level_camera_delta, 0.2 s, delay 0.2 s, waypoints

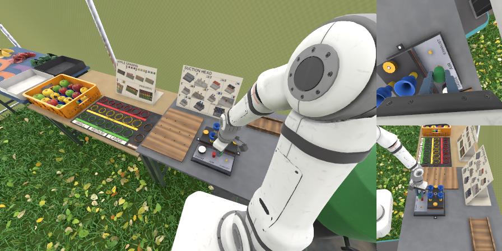R 159 609 344, -1 100 0, -69 0 -73, 25. Base. Camera 737, 0 76 64, 100 0 0

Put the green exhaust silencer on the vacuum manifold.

R542522490500491499475 B499500500
